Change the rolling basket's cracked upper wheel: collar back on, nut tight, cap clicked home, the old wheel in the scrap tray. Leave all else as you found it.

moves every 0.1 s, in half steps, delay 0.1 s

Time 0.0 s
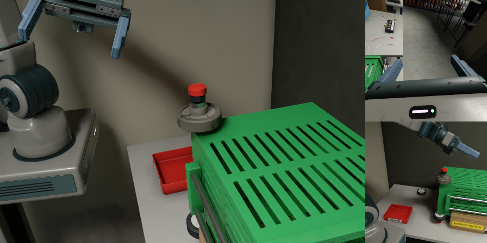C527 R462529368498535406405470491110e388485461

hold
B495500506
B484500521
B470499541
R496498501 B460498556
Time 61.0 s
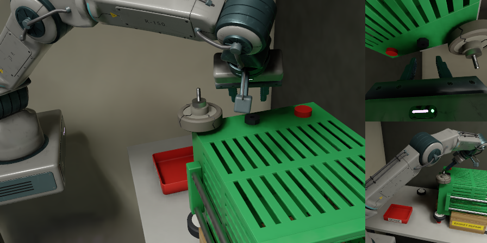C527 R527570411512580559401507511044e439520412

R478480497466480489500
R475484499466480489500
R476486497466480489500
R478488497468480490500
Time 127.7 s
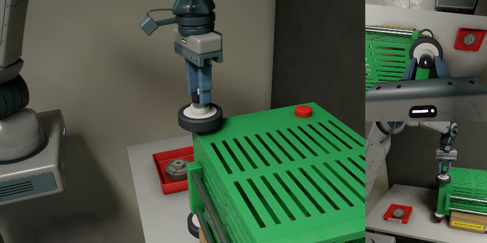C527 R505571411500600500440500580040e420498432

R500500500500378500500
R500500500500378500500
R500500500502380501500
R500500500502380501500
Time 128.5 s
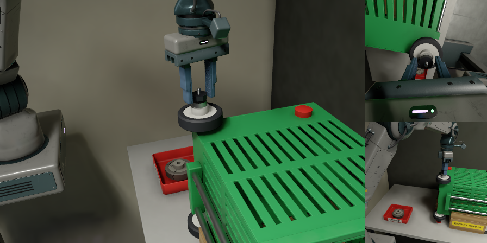C527 R504571411500600500424500435040e418499423

hold
R500500500501500498460
hold
hold
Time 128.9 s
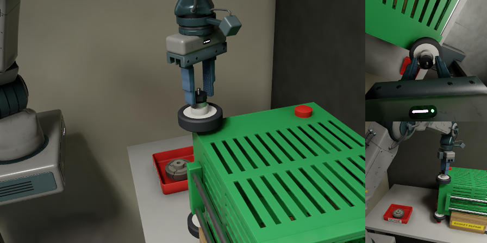C527 R504571411500600500428500431029e418499423

hold
hold
hold
R500498500499544502500
R500500500499588502500
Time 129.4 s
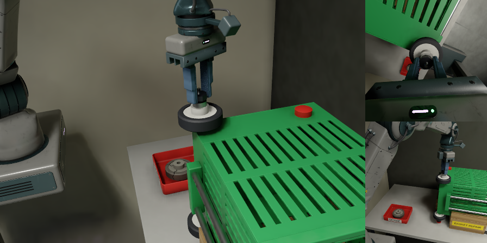C527 R504571411500600500422501437029e418499424

R500500500499614502500
R500500500499616502500
R500500500499616502500
R502500501499614502500
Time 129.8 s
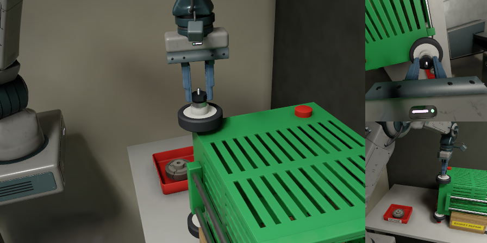C527 R504571411501600500401501511029e419498428

R502500501499614502500
R502500501499614502500e504498514
R502500501499616502500
R502498501500616500500
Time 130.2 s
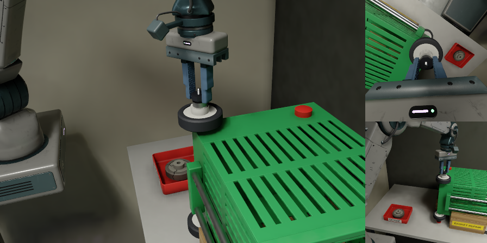C527 R504572411500600500437500578029e420497432

R502498501498614499500
R502498501498614499500
R502498499498614499500
R502498499498616501500
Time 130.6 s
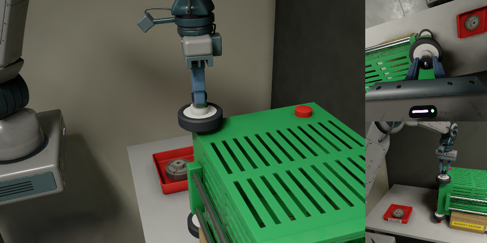C527 R504572411500600500511499599029e421497436

R502498499498616501500
R503498499497612501500
R503498499497596501500
R503498499497580501500
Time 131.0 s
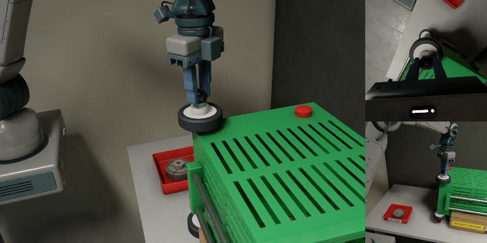C527 R504572411500600501576499565029e422497439

R503498499497570501500
R503498499497568501500
R503498499497570501500
R501498498497566501500e503502503
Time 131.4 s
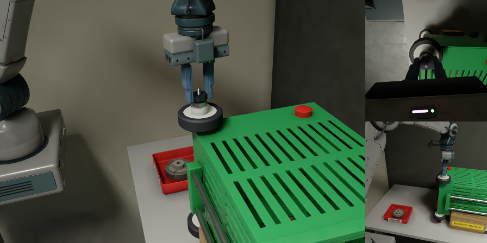C527 R504572411500600500597500525029e423497441

R501498498499546502500
hold
R501498498500510500500
hold
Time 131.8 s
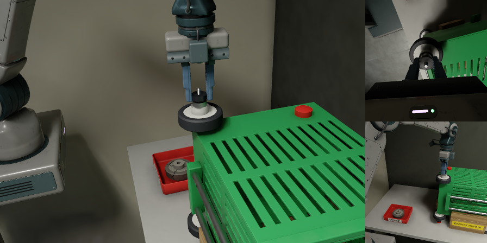C527 R504572411500600500600500507029e423497441

hold
R501498498500504500515
hold
hold
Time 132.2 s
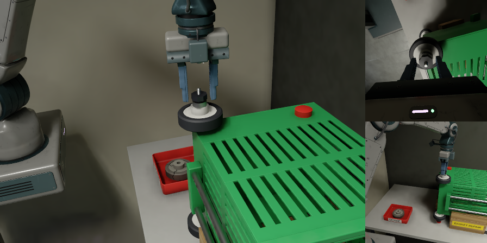C527 R504571411500600500600500506044e423497441

hold
R500500500500478500500
R500500500500436500500
R500500500500400500500
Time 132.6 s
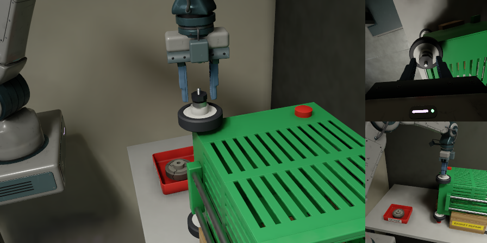C527 R504571411500600500597500523044e423497440

R500500500500388500500
R500500500500386500500
R500500500500386500500
R499500502502386501500
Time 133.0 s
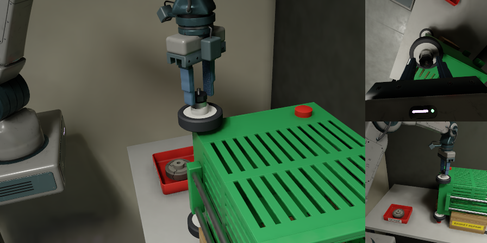C527 R505571411500600500553500585044e422497437

R500500500502386501500
R500500500500386500500
R500500500500386500500
R500500500500384500500
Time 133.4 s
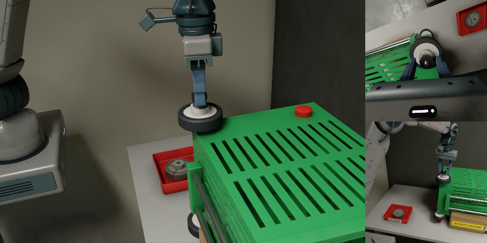C527 R505571411500600500478500597044e421497434

R500500500502384501500e495504475
R501500498500386500500
R500500500500386500500
R500492500500410500500
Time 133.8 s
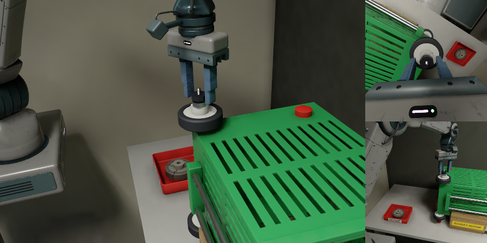C527 R505571411500600500415500553044e420498430

R500480500500452500500
R502462501500484500500
R506446502498494499500
R518450501494488498506
